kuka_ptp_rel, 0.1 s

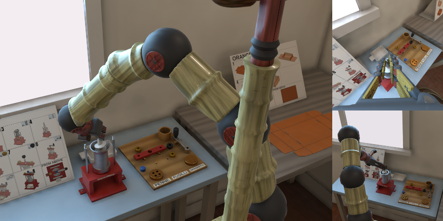R joints -18 18 29 91 -66 47 -58, 690 22 254, 42 -57 -71, -80 -60 0, 11. Torso joints 272. Camera -304 641 1118, 61 -57 -55, -67 -74 3

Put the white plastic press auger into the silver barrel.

PTP_REL {A1 0.05, A2 0.19, A3 0.15, A4 -0.11, A5 -0.22, A6 -0.12, A7 0.27}
GRIP(0.1)
